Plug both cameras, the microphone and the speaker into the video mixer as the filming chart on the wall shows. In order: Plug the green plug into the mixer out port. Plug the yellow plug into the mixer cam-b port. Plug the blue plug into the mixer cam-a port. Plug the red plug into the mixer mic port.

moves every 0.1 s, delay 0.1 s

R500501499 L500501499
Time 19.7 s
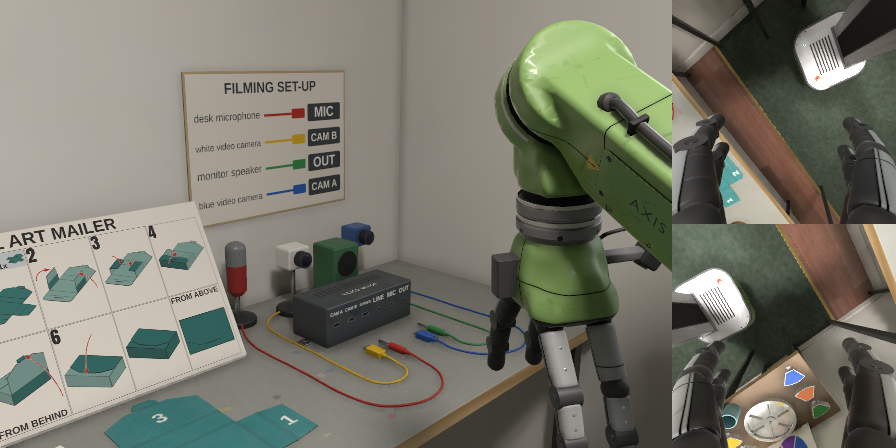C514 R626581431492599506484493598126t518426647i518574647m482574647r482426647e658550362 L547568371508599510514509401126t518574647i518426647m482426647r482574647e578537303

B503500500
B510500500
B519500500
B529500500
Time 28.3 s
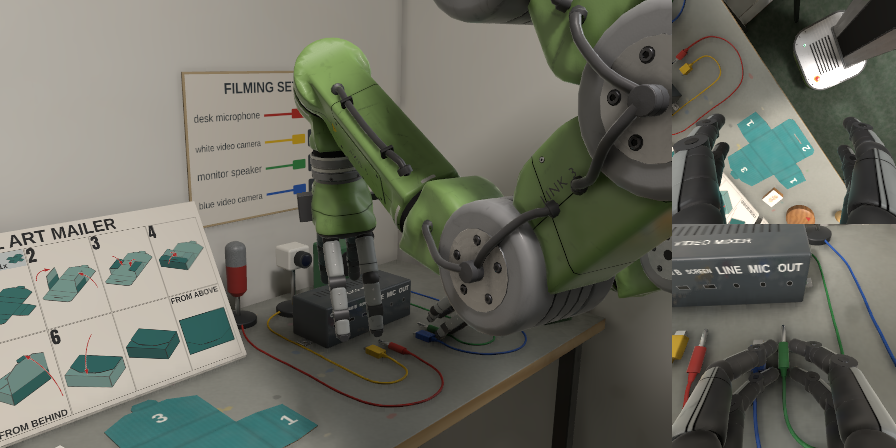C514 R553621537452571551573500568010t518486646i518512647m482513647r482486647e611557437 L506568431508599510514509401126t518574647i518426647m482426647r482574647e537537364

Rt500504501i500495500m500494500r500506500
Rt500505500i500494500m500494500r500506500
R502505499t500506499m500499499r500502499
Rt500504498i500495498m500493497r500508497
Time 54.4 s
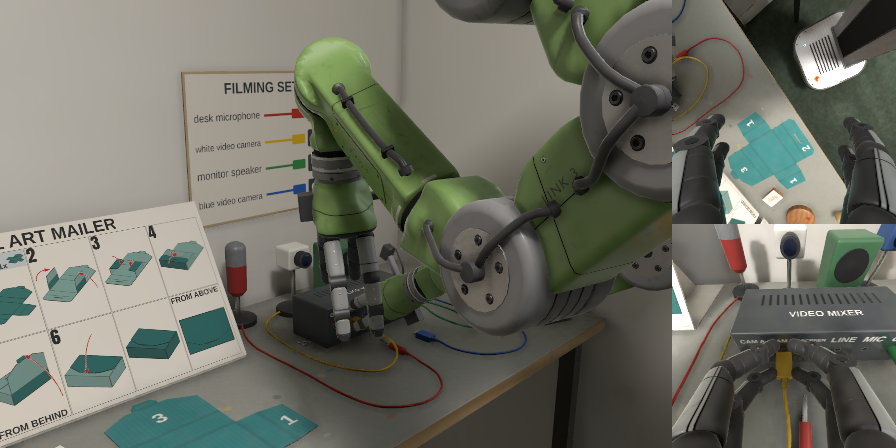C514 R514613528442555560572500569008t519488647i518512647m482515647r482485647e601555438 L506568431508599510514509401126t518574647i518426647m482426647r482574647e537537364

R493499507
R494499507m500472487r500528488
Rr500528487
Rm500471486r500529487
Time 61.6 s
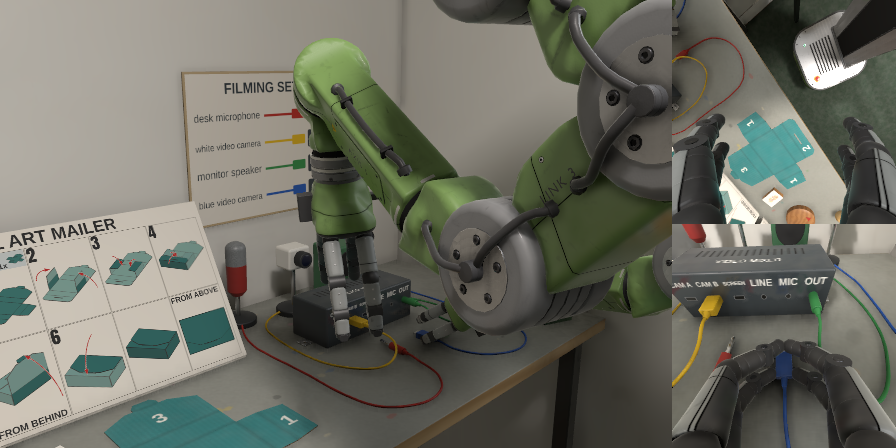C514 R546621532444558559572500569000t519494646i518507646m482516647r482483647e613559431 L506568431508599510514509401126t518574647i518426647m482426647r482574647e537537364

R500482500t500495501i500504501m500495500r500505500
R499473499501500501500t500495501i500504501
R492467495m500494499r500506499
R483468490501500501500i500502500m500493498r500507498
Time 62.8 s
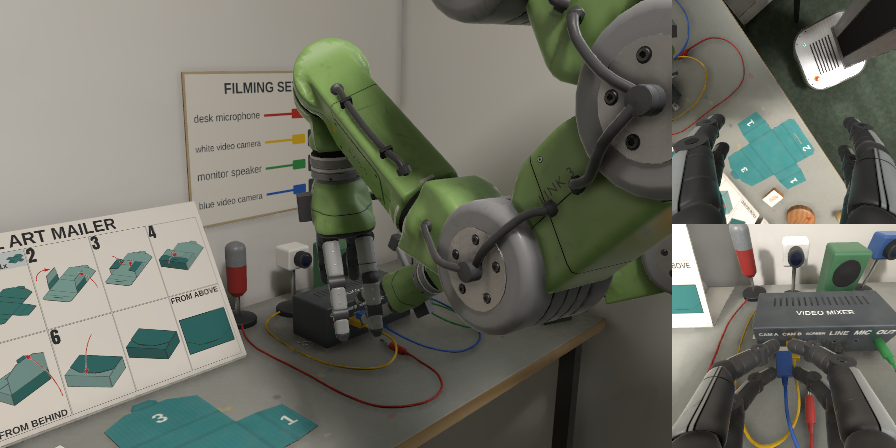C514 R515606519442555561572499569008t519488647i518512647m482517648r482484648e608555430 L506568431508599510514509401126t518574647i518426647m482426647r482574647e537537364

R487516498500500501500m500485495r500514495
R494512500m500485494r500515494
Rm500484494
Rm500483493r500516493
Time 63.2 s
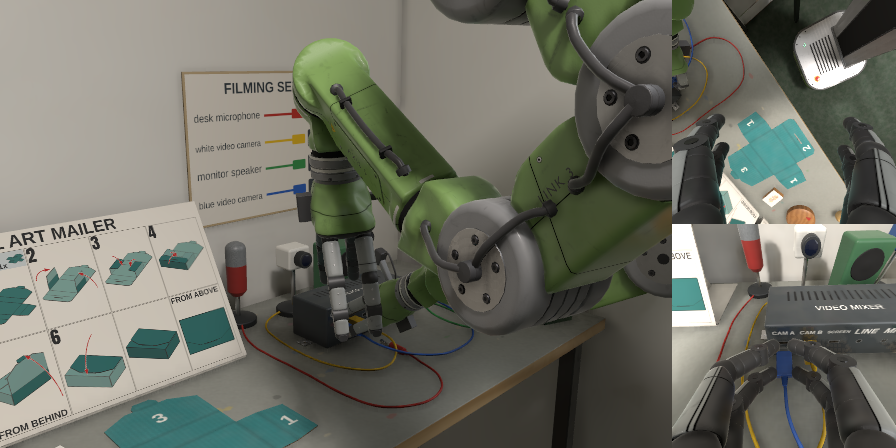C514 R510612519442555561572500569008t519488647i518512647m482516648r482484648e603556433 L506568431508599510514509401126t518574647i518426647m482426647r482574647e537537364

Rr500517493
Rm500482493
Rm500481492r500518492
R500501500m500480492r500519492
R499501501m500480491
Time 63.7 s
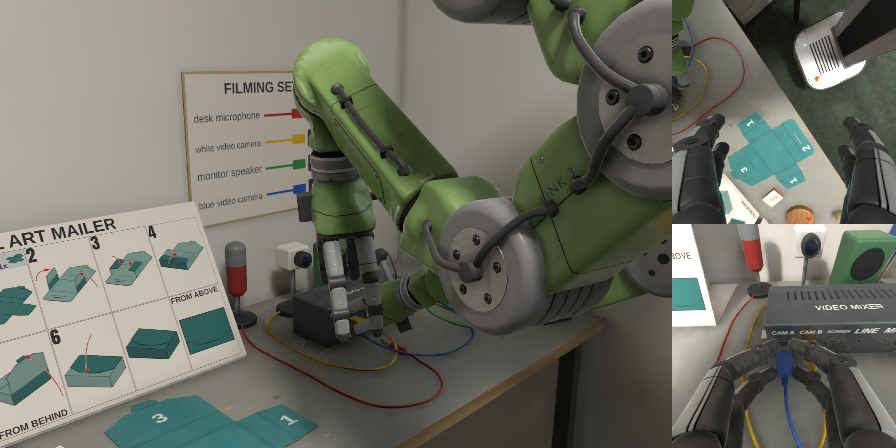C514 R510612519442555561572500569008t519488647i518512647m482516648r482484648e603556434 L506568431508599510514509401126t518574647i518426647m482426647r482574647e537537364

R498501502m500479491r500520491
R498501502m500478491
R498501502m500478490r500521491
R498501502m500477490r500522490
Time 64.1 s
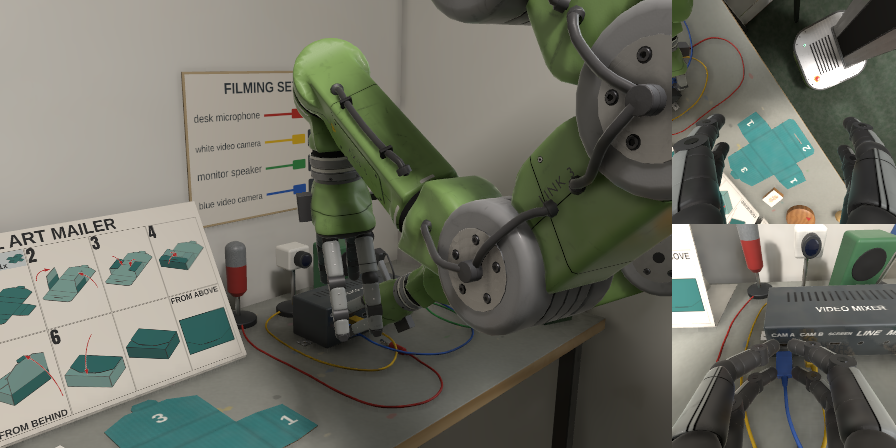C514 R509612520442555561572500569008t519488647i518512647m482516648r482484648e602556434 L506568431508599510514509401126t518574647i518426647m482426647r482574647e537537364

R498500503m500476489
R498500503r500523490
R498500502m500475489r500524489
R497500502m500475488
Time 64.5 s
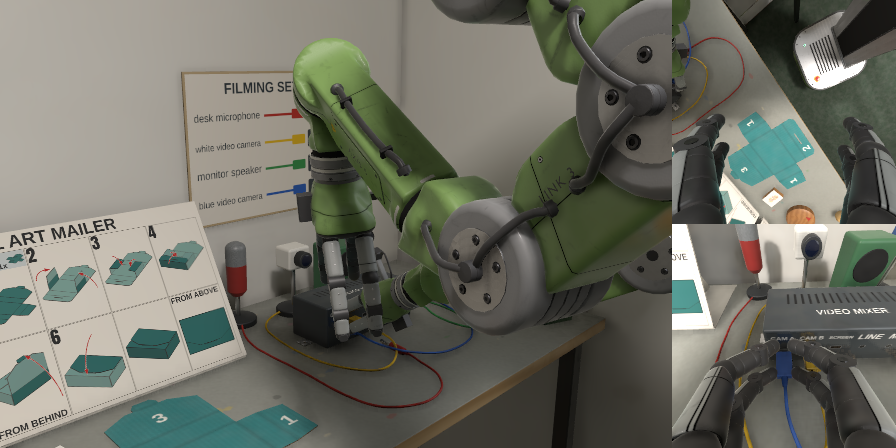C514 R508612521442555561572500569008t519488647i518512647m482516648r482485648e601555436 L506568431508599510514509401126t518574647i518426647m482426647r482574647e537537364

R496500503m500474488r500525488
R496500504
R496500504m500473487r500526488
R495500505
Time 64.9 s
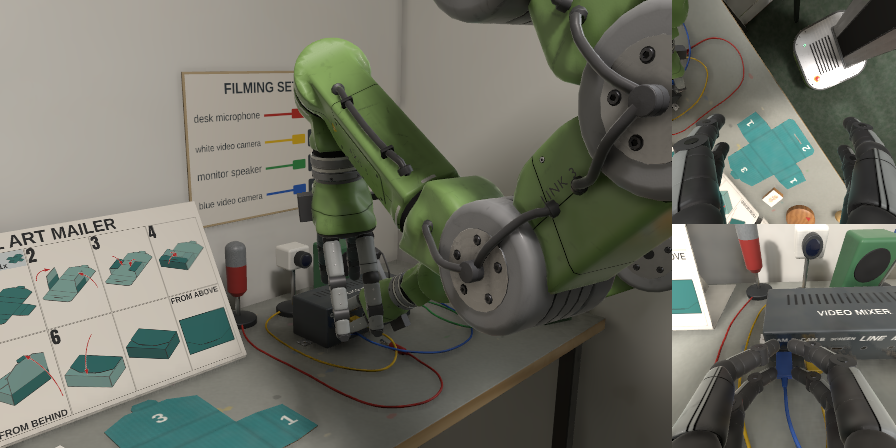C514 R507612521442555560572500569008t519488647i518512647m482515647r482484647e600555437 L506568431508599510514509401126t518574647i518426647m482426647r482574647e537537364

R494499505m500472487r500527487
R495499505m500472487r500528487
Rr500529486
R497499503m500471486
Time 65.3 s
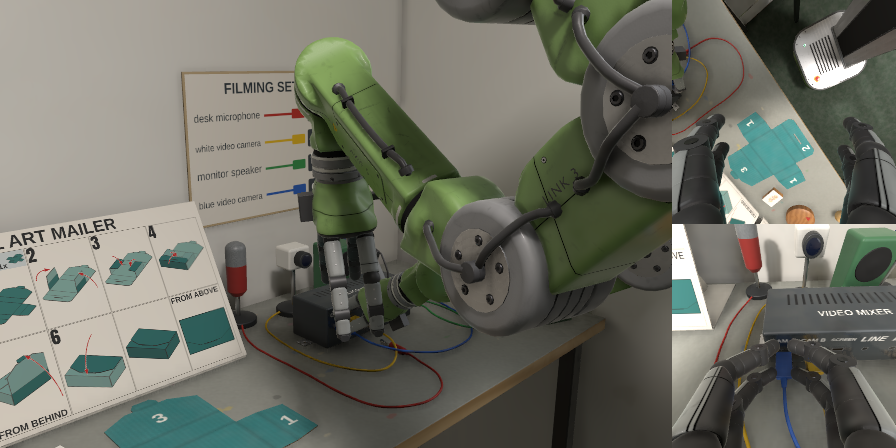C514 R507613522443556560572500569008t519488647i518512647m482515647r482484647e599555437 L506568431507599510514509401126t518574647i518426647m482426647r482574647e537537364

R499499501r500530486
R500499500m500470486r500531485
R501500499
R501500499m500469485r500532484
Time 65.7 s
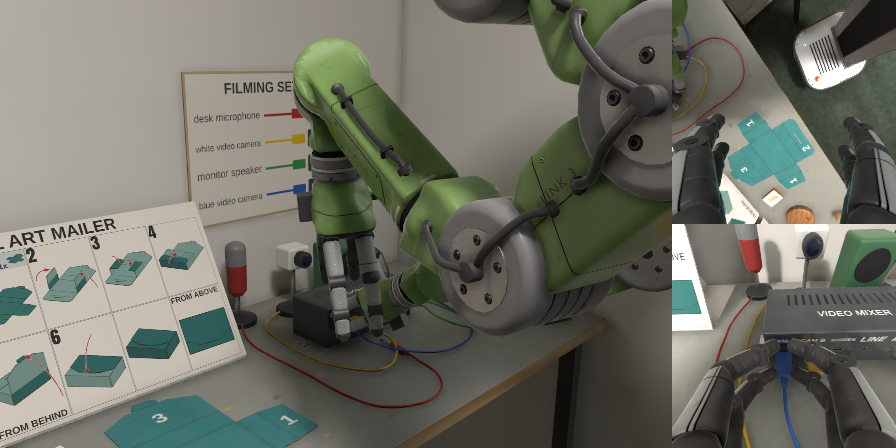C514 R507612521442555560572500569008t519488647i518512647m482515647r482484647e600555436 L506568431508599510514509401126t518574647i518426647m482426647r482574647e537537364

hold
Rm500468484r500533484
Rr500533483
Rt500492500i500508500m500494498r500508497
Rm500504500r500492500
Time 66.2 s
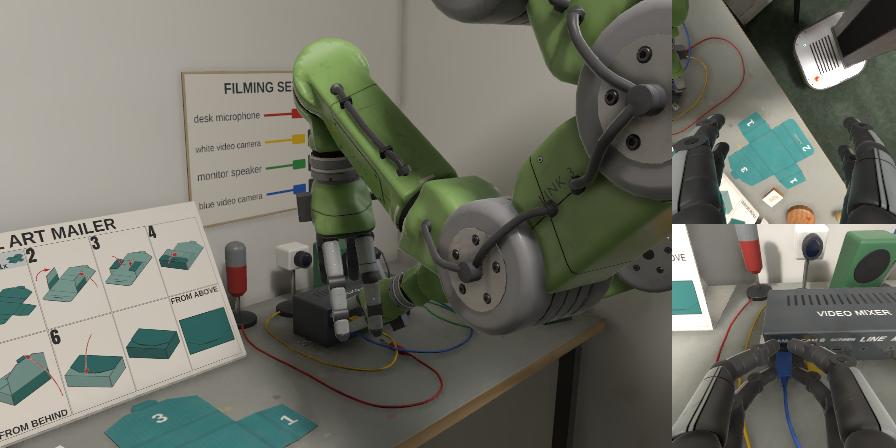C514 R507612521442555561572500569008t519488647i518512647m482515647r482484647e600555436 L506568431508599510514509401126t518574647i518426647m482426647r482574647e537537364

Rm500505500r500491499
Rr500491499
Rr500497500
Rm500503501r500503501
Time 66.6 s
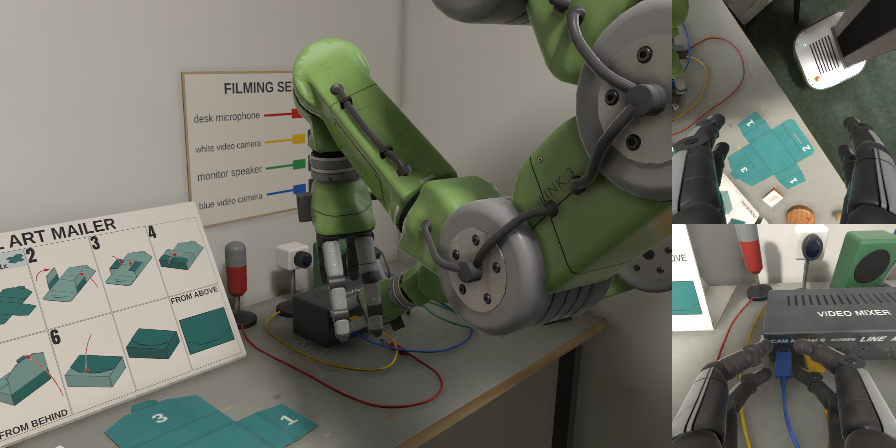C514 R507612521442555561572500569023t519480647i518519647m482517647r482476647e600555436 L506568431508599510514509401126t518574647i518426647m482426647r482574647e537537364

Rm500502502r500505501
Rm500501502r500505500
Rm500500502r500503500
hold
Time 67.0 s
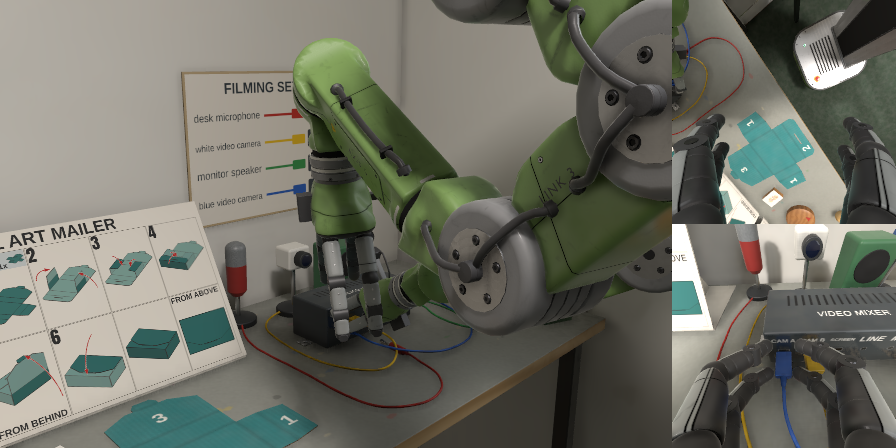C514 R508612521442555561572500569023t519480647i518520647m482517649r482481648e600555436 L506568431508599510514509401126t518574647i518426647m482426647r482574647e537537364

Rm500500501
Rm500500499
Rm500500498
R501501499500500500500t500501500i500499500m500503498r500501499
R502502497497500497500m500504498
R503502495494500494500
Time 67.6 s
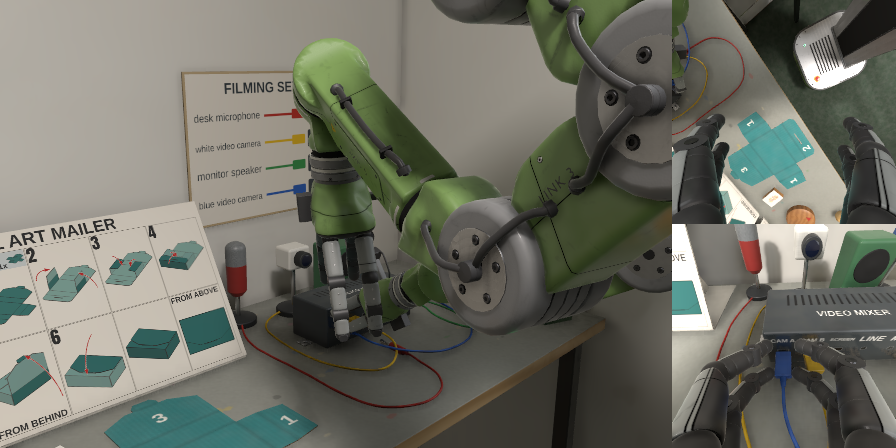C514 R508613521443557560572500569022t519481647i518519647m482518647r482481647e600555436 L506568431508599510514509401126t518574647i518426647m482426647r482574647e537537364

R503501496493500493500
R503502497493500494500m500500501
Rr500499500
hold
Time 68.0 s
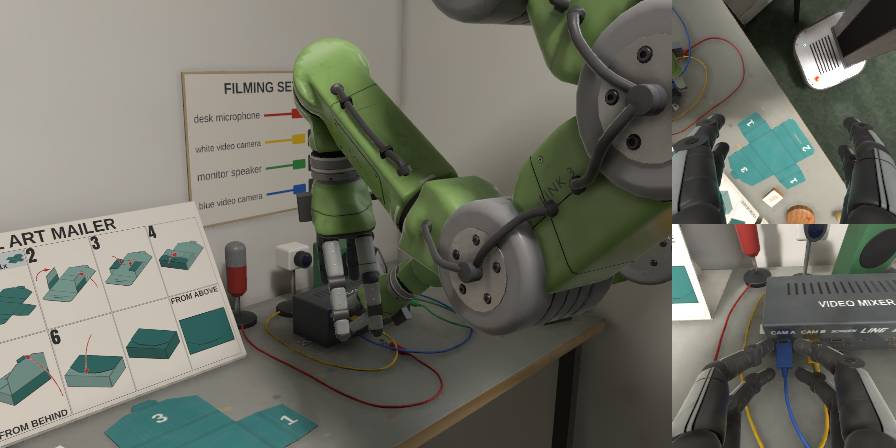C514 R509613520448565555572500569022t519481647i518519647m482520647r482482647e599553437 L506568431508599510514509401126t518574647i518426647m482426647r482574647e537537364

Rm500499500
hold
R500500500500500499500t500504500i500497500m500496500r500504500
R500500500499500498500t500505500i500495500m500494500r500506500
R501500500498500498500t500505500m500494500
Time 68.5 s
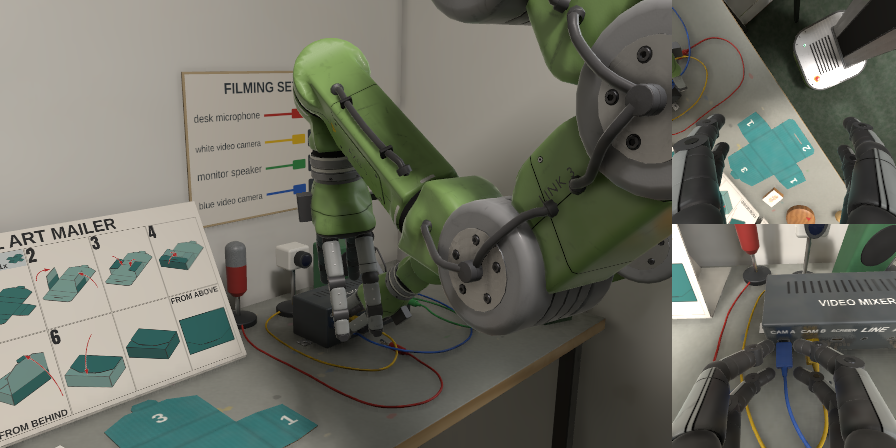C514 R509613520449567554572500569016t519484647i518517647m482516647r482484647e598553438 L506568431508599510514509401126t518574647i518426647m482426647r482574647e537537364

R501501500t500505500i500495500m500494500r500506500
Rt500505500i500495500m500494500r500506500
Rt500505500i500495500m500494500r500506500
R500500500t500505500i500495500m500496500r500506500
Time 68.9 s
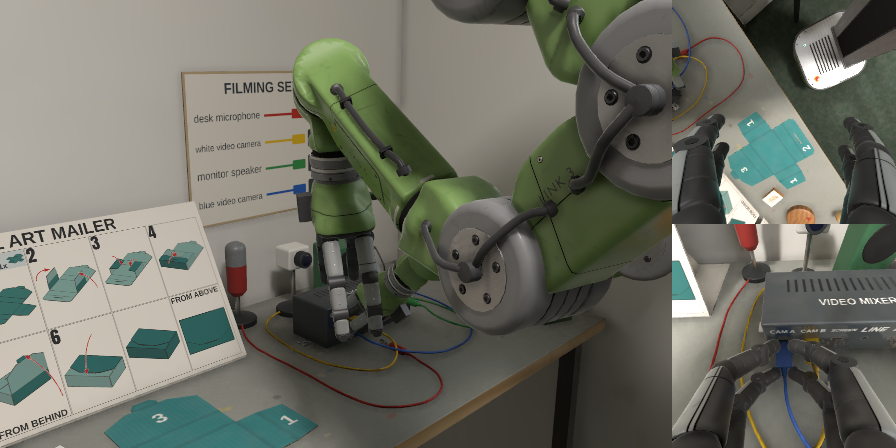C514 R509613520449568553572500569005t519490647i518511647m482512648r482488648e598552438 L506568431508599510514509401126t518574647i518426647m482426647r482574647e537537364

R498499502t500505500i500495500m500498499r500501499
R497499504t500504500i500495500
R495499505t500504498i500495498m500489496r500510496
R494499506t500513492i500481489m500476488r500525488
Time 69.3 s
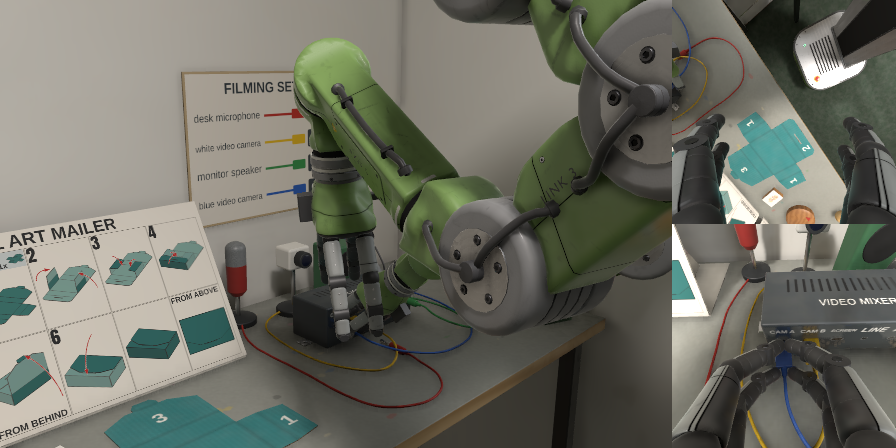C514 R509613520450569553572500569000t519494647i518508647m482511648r482488647e597552439 L506568431508599510514509401126t518574647i518426647m482426647r482574647e537537364

R493498507t500505497i500491495m500486495r500515495
R492498508t500501499i500497498m500490497r500510497
Ri500498499
hold
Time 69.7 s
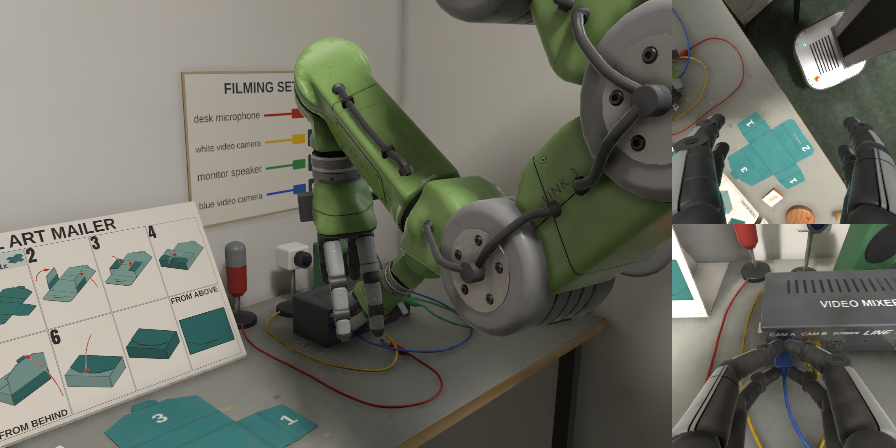C514 R508613521450569552572500569000t519494646i518507646m482511648r482488648e596552440 L506568431507599510514509401126t518574647i518426647m482426647r482574647e537537364

R496498505
R497499503
R498500502
R500500501
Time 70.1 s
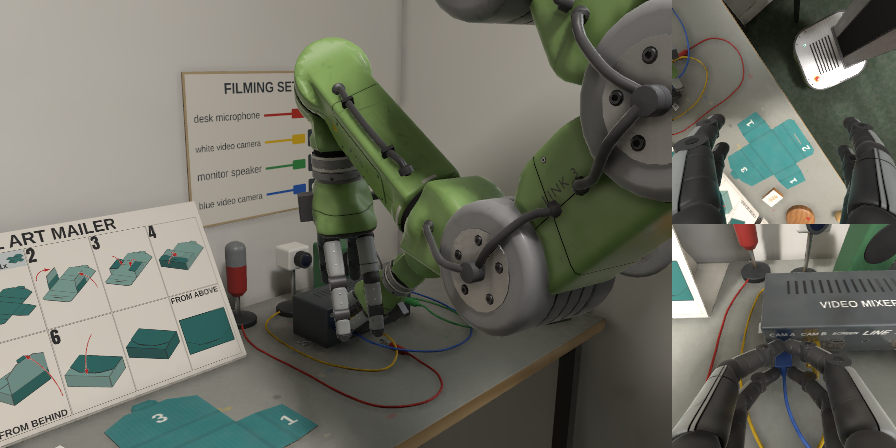C514 R508613521450569553572500569000t519494646i518507646m482511648r482488648e596552440 L506568431508599510514509401126t518574647i518426647m482426647r482574647e537537364

R501500500
R501500499
R501501499
R501501499
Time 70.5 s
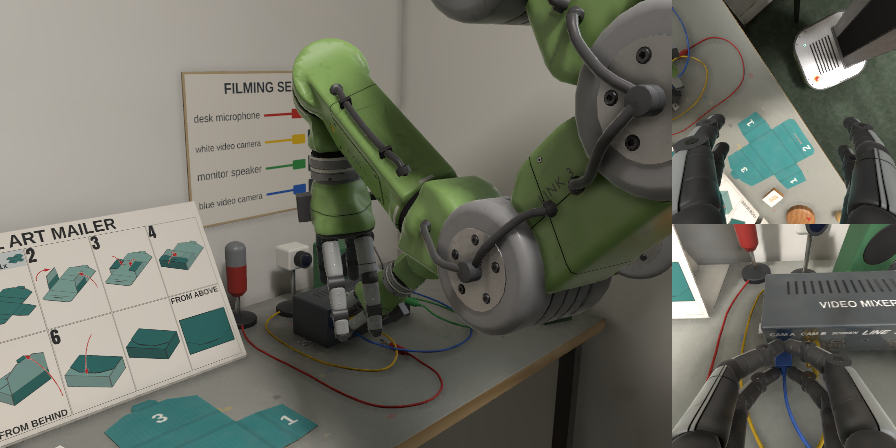C514 R508613521450568553572500569000t519494646i518507646m482511648r482488648e597552439 L506568431508599510514509401126t518574647i518426647m482426647r482574647e537537364

Rm500491496
hold
R501501499
R502500498t500497499i500502499m500496497r500505497
R503499497t500490500i500509500m500504498r500497498
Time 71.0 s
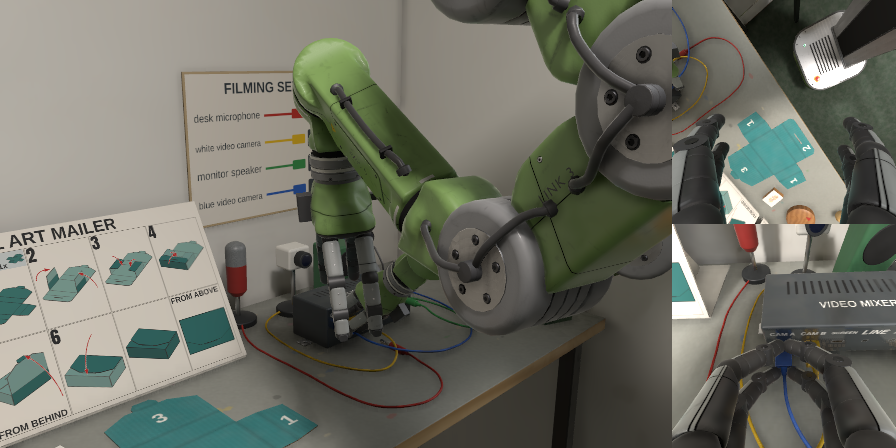C514 R508613521449568553572500569000t519494646i518507646m482511648r482488648e597552439 L506568431508599510514509401126t518574647i518426647m482426647r482574647e537537364

R504497496t500487501i500513501m500509499r500492499
R505493496t500489501m500510500r500490500
R506488496500501500500r500493500
R511487496499501499500m500503500
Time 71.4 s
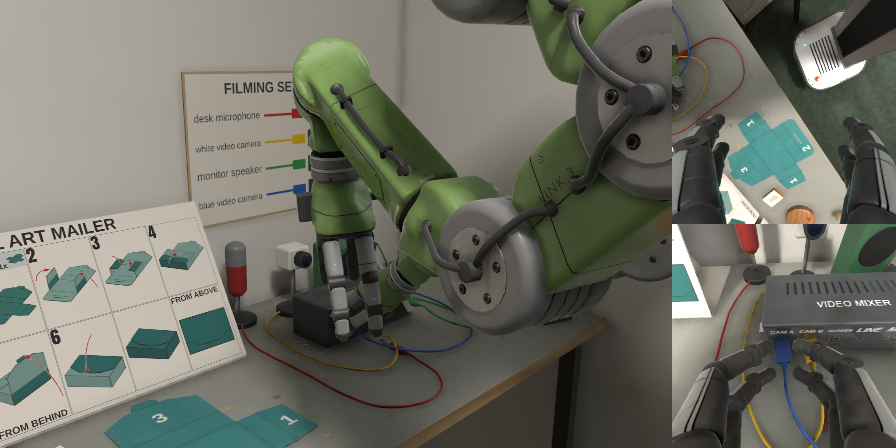C514 R510611519449568553572500569022t519481647i518519647m482519647r482481647e599552437 L506568431508599510514509401126t518574647i518426647m482426647r482574647e537537364

R520487497498502499500
R532491498498503499500
R542497500498504498500
R545505501498505498500
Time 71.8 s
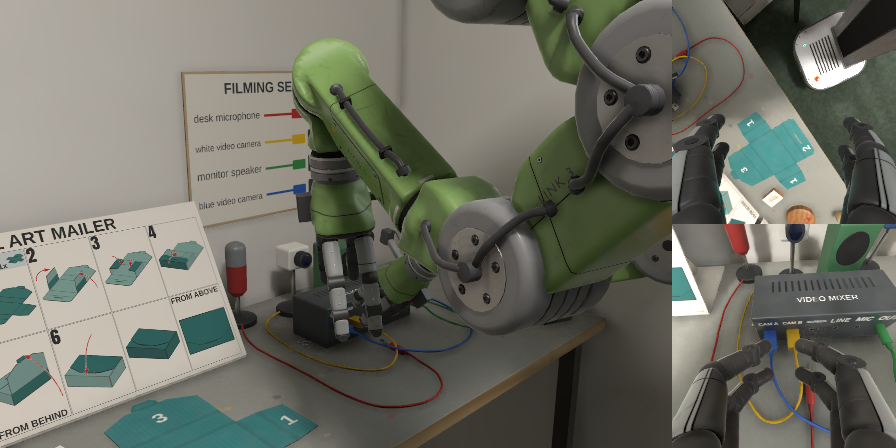C514 R520606518452570553575500566025t519480647i518520647m482520647r482480646e605552433 L506568431508599510514509401126t518574647i518426647m482426647r482574647e537537364

R537516502498504498500
R525523501498503498500
R513523501499503498500
R504518500499502499500
